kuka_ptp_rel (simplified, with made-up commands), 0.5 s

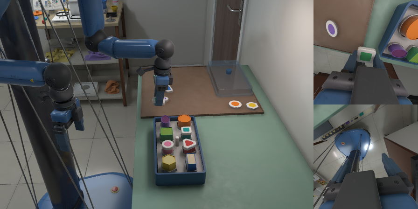R joints 4 -49 142 0 -93 -4, 150 -221 166, 0 0 -100, 0 -100 0, 94. L joints -14 -8 108 4 -107 33, 349 136 107, -13 -3 -99, 32 -95 -1, 49. Torso joints 812. Base. Camera 607 -883 793, -21 80 -56, 97 23 -3

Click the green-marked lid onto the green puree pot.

L: PTP_REL {A1 -13.37, A2 12.29, A3 -13.14, A4 1.44, A5 1.92, A6 11.71}
L: GRIP(39.1)
